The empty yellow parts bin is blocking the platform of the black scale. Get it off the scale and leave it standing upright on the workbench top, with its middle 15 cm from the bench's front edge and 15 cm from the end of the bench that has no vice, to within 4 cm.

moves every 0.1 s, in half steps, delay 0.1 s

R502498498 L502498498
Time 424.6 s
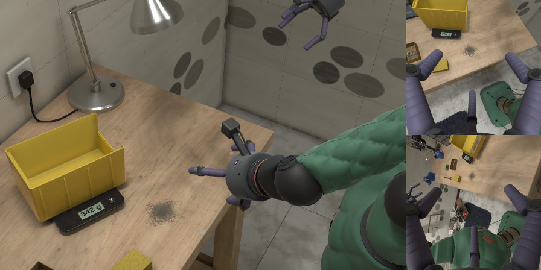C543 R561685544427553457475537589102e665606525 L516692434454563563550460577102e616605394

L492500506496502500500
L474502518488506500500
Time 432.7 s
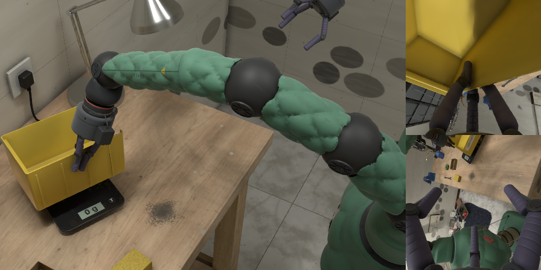C543 R561685544427553457475537589102e665606525 L440727469466590474593536505007e530644438

hold
hold
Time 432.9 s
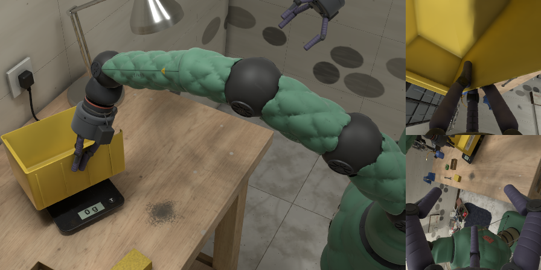C543 R561685544427553457475537589102e665606525 L440727469466590474593536505007e530644438

L518494510502504502500
L536494519502508502500
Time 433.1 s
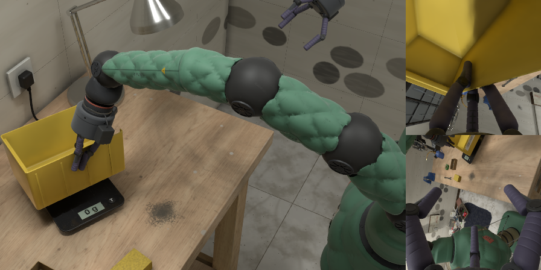C543 R561685544427553457475537589102e665606525 L440727470466590475593537505007e530643438

L561494535502516502500
L579492547502522502500
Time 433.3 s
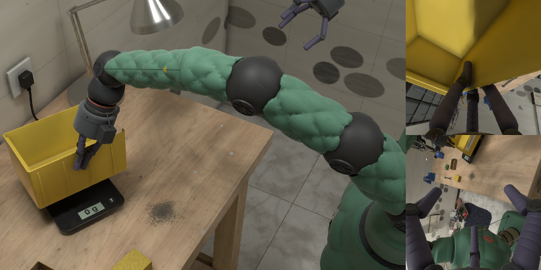C543 R561685544427553457475537589102e665606525 L442727471465590475593537503007e531642438

L601494558502530502500
L615496568502538500500
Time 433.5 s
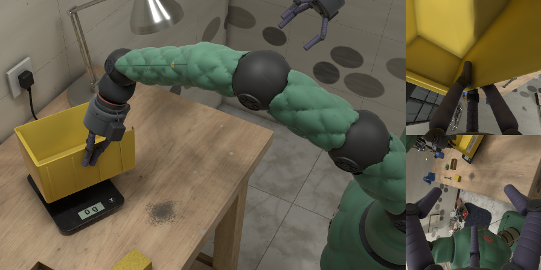C543 R561685544427553457475537589102e665606525 L446727473464590477593537500007e534638437

L623496574502546500500
L627496576502550500500
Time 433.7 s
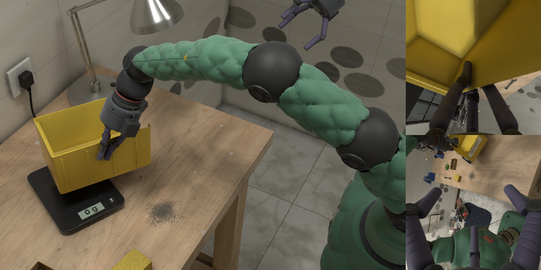C543 R561685544427553457475537589102e665606525 L456727479461590481592538490007e538634437

L629496576502550500500
L629496576502550500500
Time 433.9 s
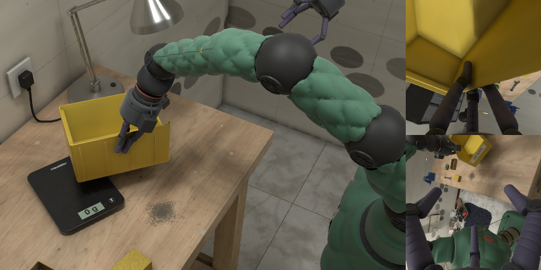C543 R561685544427553457475537589102e665606525 L465727485459590487590538477007e543629437

L629496576502550500500
L627496574502548500500
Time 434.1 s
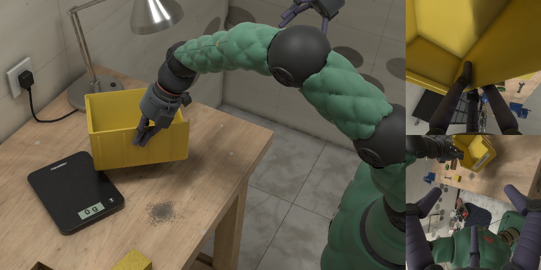C543 R561685544427553457475537589102e665606525 L475727492457590492586538465007e547626437

L621502570502542498500e538474517
L611510564502536498500e530480521
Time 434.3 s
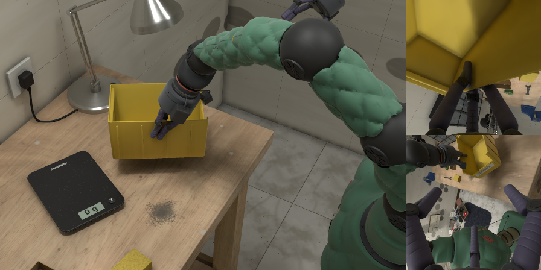C543 R561685544427553457475537589102e665606525 L485727498456590498580538454007e551623437

L593526554502528500500
L577540543502522500500
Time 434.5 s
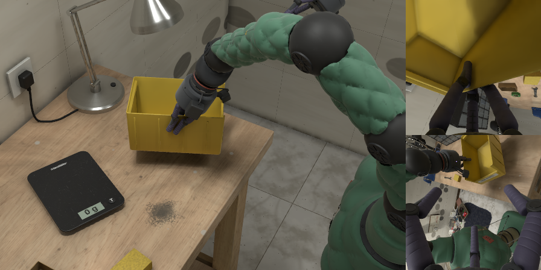C543 R561685544427553457475537589102e665606525 L495727503457590503575538445007e554621439

L557550531
L538556519
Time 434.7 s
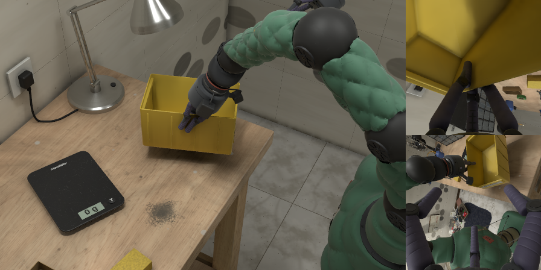C543 R561685544427553457475537589102e665606525 L501730507457590506571538441007e556621441

L522554510
L512548504
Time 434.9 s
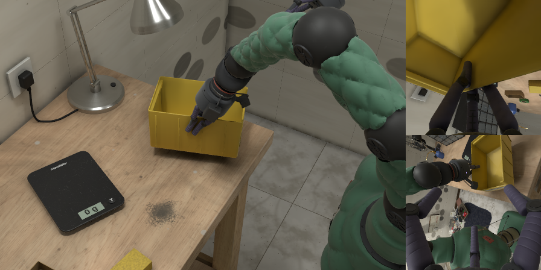C543 R561685544427553457475537589102e665606525 L505735509457590507569538439007e556623444

L506536500
L504526498
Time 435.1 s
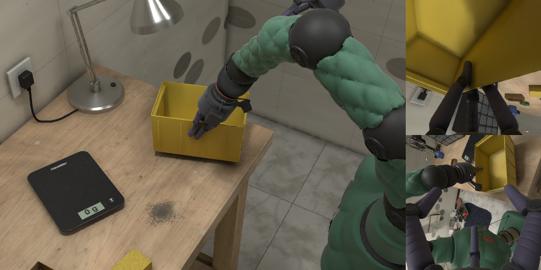C543 R561685544427553457475537589102e665606525 L506740510457590507569538438007e555625446

L502514498
hold
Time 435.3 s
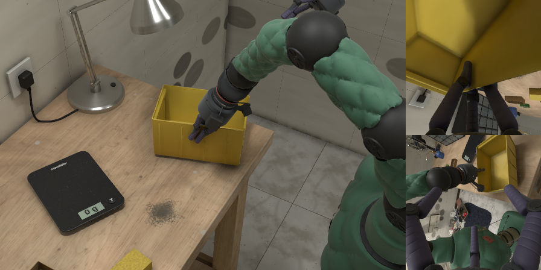C543 R561685544427553457475537589102e665606525 L506742510457590507569538438007e554626447

hold
hold
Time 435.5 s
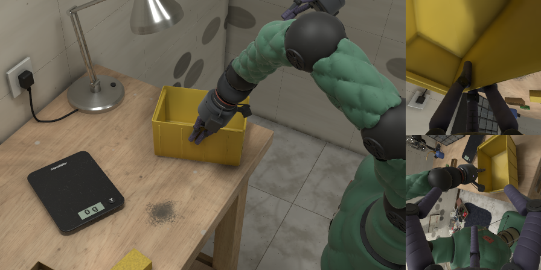C543 R561685544427553457475537589102e665606525 L506743510458590508570538439007e554627447

hold
hold
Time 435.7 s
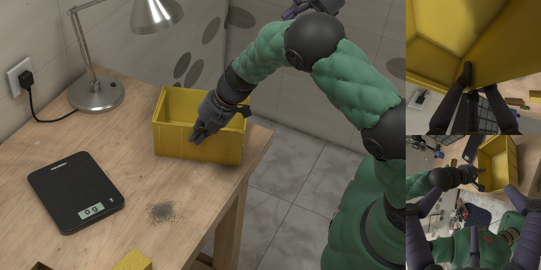C543 R561685544427553457475537589102e665606525 L506744510458590508570538439007e554627447

L500498496500500500540
L500498496500500500540
L500498498500500500540
L502498498500500500540
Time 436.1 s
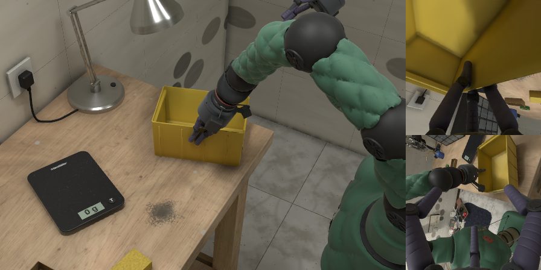C543 R561685544427553457475537589102e665606525 L506744510458590508570538439009e553627447

L502498498500500500540
L502498498500500500527
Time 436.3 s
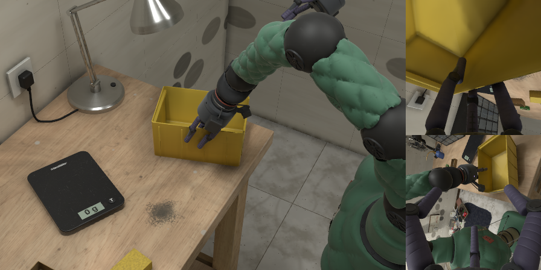C543 R561685544427553457475537589102e665606525 L506744510458590508570538439039e553627447

hold
hold
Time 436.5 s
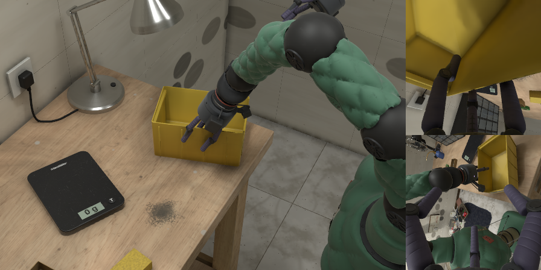C543 R561685544427553457475537589102e665606525 L506744510458590508570538439055e553627447

hold
hold
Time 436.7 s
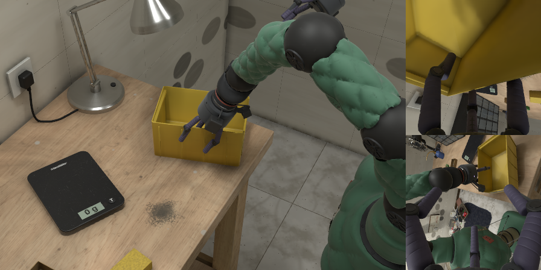C543 R561685544427553457475537589102e665606525 L506744510458590508570538439066e553627447

L506486496500500500536
L514470494
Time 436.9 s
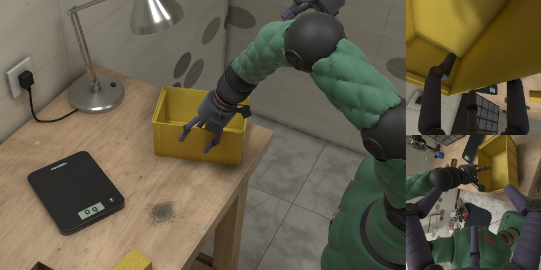C543 R561685544427553457475537589102e665606525 L506744510458590508570538439066e553627447

L524446492
L536424491
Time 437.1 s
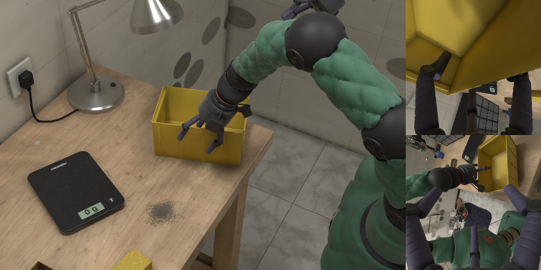C543 R561685544427553457475537589102e665606525 L507742510458590508570538439089e554626446

L548400489
L558382487
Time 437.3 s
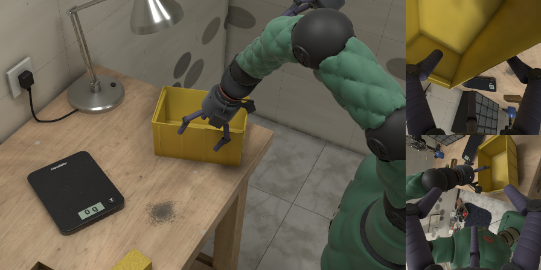C543 R561685544427553457475537589102e665606525 L509737509458590508570538439102e557623444

L570376485
L580380483
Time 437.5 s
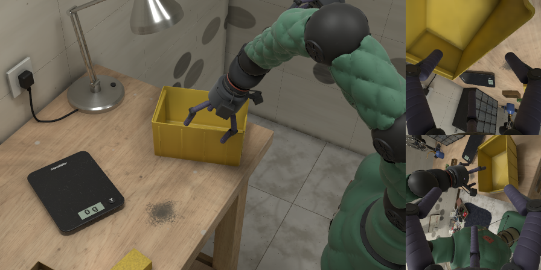C543 R561685544427553457475537589102e665606525 L513729509458590508569538439102e561618440

L580396483
L574414483
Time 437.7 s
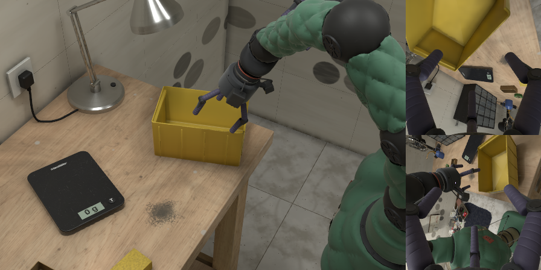C543 R561685544427553457475537589102e665606525 L519719508458590508569538439102e567613435

L556438487
L534462489
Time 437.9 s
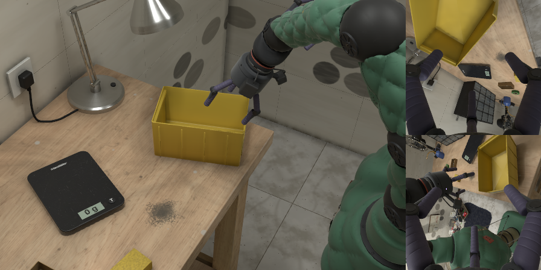C543 R561685544427553457475537589102e665606525 L525712507458590508569538439102e572610431

hold
hold
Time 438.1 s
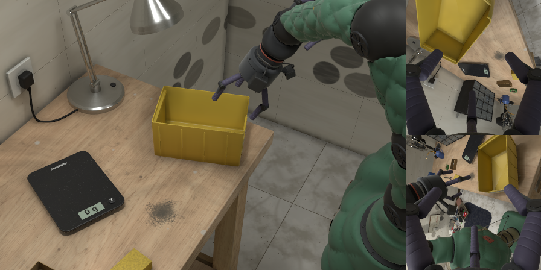C543 R561685544427553457475537589102e665606525 L528708506458590508569538439102e574608428

hold
hold
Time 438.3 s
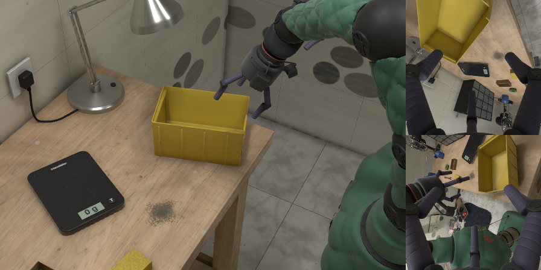C543 R561685544427553457475537589102e665606525 L529708506458590508570538439102e574608428

hold
hold
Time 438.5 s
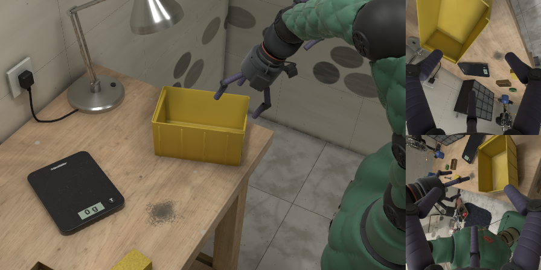C543 R561685544427553457475537589102e665606525 L529708506458590508570537439102e574608428

hold
hold
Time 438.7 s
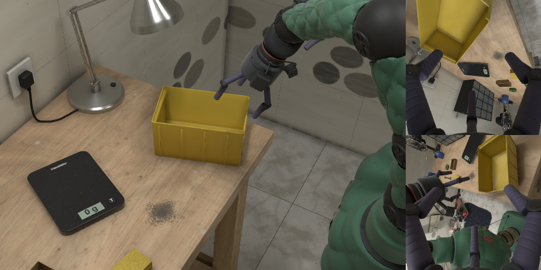C543 R561685544427553457475537589102e665606525 L529707506458590508570537439102e575608428

hold
hold
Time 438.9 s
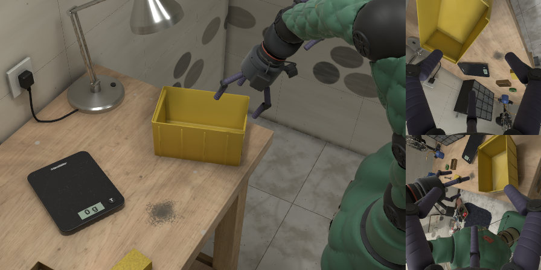C543 R561685544427553457475537589102e665606525 L529707506458590508570537439102e574608428

hold
hold
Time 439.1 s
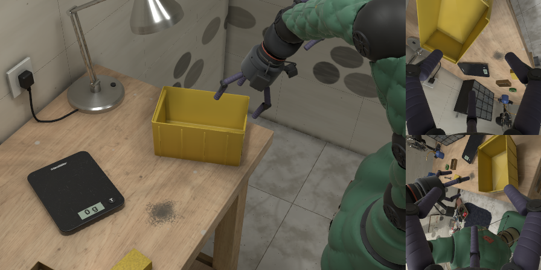C543 R561685544427553457475537589102e665606525 L529707506458590508570537439102e574608428

done
